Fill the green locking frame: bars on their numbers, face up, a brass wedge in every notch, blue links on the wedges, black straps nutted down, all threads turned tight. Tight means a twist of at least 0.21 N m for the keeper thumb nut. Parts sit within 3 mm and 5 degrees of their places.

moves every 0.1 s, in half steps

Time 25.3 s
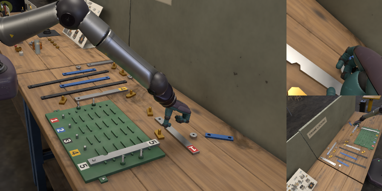C527 R542664508500600500585500552025t517519607i517575608m506544575r490540566l478539560e452555485

R512510511
hold
hold
hold
R497512499
R499528498500502500500
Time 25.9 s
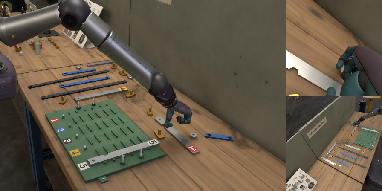C527 R543665509500600500587500549025t517519607i517575608m506544575r490540566l478539560e453557487

R499548498
R499554498
R497546499
R499530498t500503500i500496500
R497516499t500504499i500496499m500500499l501500499
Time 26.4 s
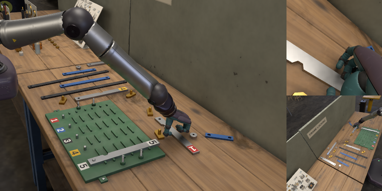C527 R543675509500600500588500548025t517520607i517574608m506544575r490540566l478539560e455564486

R498508501i500497500m500499500l501500500
R498506501t500504499i501496499m500500499r500500499l501500499
R498504501t500499500i500500501m500499500r500500501l500500501
R497504499t500503500i500496499m500500499r500500499l500500499
R497502499t500499501i499502501m500500501r500500501l500500501
